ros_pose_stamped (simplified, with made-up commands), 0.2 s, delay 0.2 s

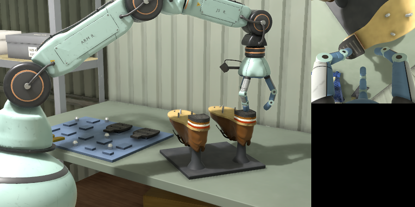R 488 -398 969, 0 0 -100, 100 -7 0, 62, tips 0 -39 146, 34 19 146, -34 19 146. Base. Camera -780 -982 1295, 78 59 -23, 60 -80 -1
pose: {position: {x: 0.4875, y: -0.3983, z: 0.9688}, orientation: {x: -0.731, y: -0.682, z: 0.002, w: 0.001}}
gripper: {position: 0.0622}
thumb: {thumb_x: 0.0000, thumb_y: -0.0387, thumb_z: 0.1457}
index: {index_x: 0.0341, index_y: 0.0194, index_z: 0.1464}
middle: {middle_x: -0.0342, middle_y: 0.0194, middle_z: 0.1463}
base: {forward: 0.0000, left: 0.0000, turn_left: 0.000}

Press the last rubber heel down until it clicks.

pose: {position: {x: 0.4887, y: -0.3978, z: 0.9469}, orientation: {x: -0.731, y: -0.683, z: -0.003, w: 0.002}}
gripper: {position: 0.0629}
thumb: {thumb_x: 0.0000, thumb_y: -0.0403, thumb_z: 0.1471}
index: {index_x: 0.0344, index_y: 0.0195, index_z: 0.1464}
middle: {middle_x: -0.0344, middle_y: 0.0196, middle_z: 0.1463}
